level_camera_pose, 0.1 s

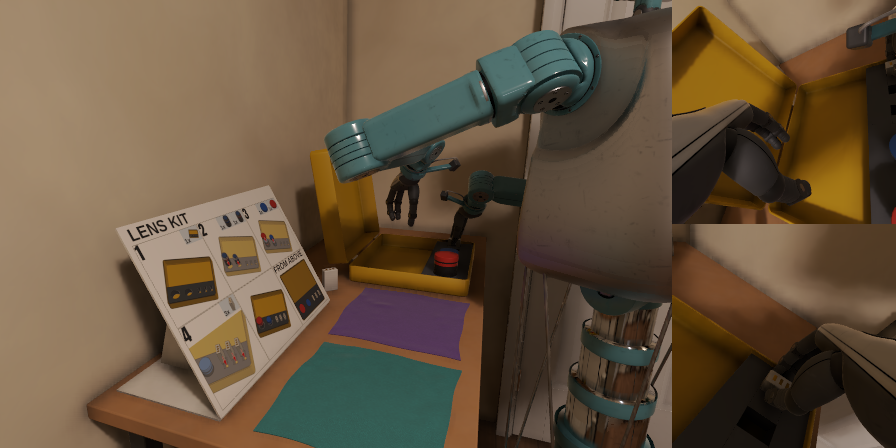R 363 351 1215, -22 97 10, 32 -3 95, 17, tips 15 31 125, 21 63 125, 4 62 126. L 177 245 1051, 0 100 0, 38 0 -93, 57, tips 15 -11 124, 21 -82 125, 4 -83 125. Base. Camera 407, 0 24 97, 100 0 0
R591588554478597510532497595017t500500500i500500500m500500500 L544561513500600500538500407057t500500500i500500500m500500500 B500500500

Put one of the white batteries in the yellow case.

R591588554478597510532497595021t500498500i500503500m500502500
